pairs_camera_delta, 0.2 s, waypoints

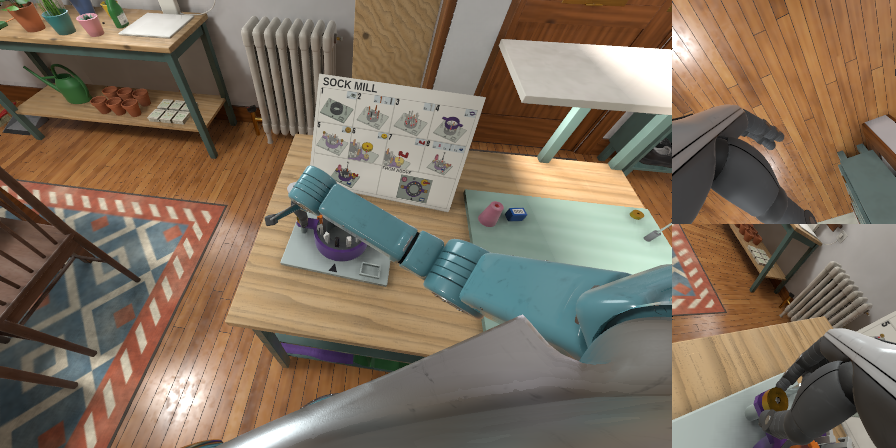R -86 -18 720, 0 60 80, -30 -77 57, 15, tips 16 25 124, 15 66 126, 6 45 69. L -248 861 347, 15 92 -36, 18 -39 -90, 96, tips 15 12 123, 21 -106 124, 4 -106 125. Base. Head -21 54. Camera 1427, 0 -59 -81

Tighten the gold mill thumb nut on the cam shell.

R: position x=+0 y=+0 z=+0 grip=+3 thumb thumb_x=-9 thumb_y=-1 thumb_z=+0 index index_x=+9 index_y=+0 index_z=+0 middle middle_x=+0 middle_y=+0 middle_z=-1
